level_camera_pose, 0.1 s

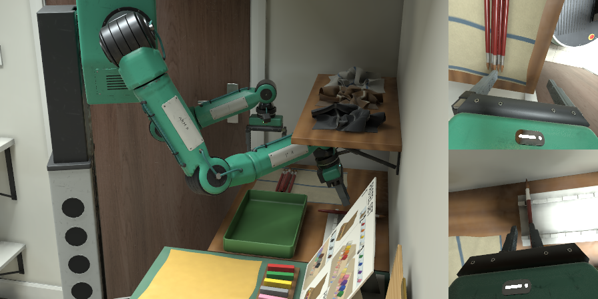R 353 774 1626, 42 91 -8, -18 0 -98, 26. L 138 742 1969, 1 100 0, -97 1 23, 110. Base. Camera 1629, 0 35 94, 100 1 0
R588694657542591492482500402026 L535686742501600500403501523110 B500500500

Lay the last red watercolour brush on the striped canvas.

R590697652541591490477500403026
